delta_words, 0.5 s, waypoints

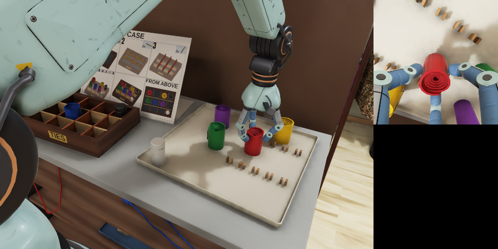R 189 424 631, 0 100 0, -86 0 51, 45, tips 0 -31 147, 26 15 147, -27 16 146. Base. Camera 488, 1 53 85, 100 -1 0

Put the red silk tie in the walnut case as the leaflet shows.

R up 40 tipaway 0 close 2t500501500i499499500m501499500 B500500500
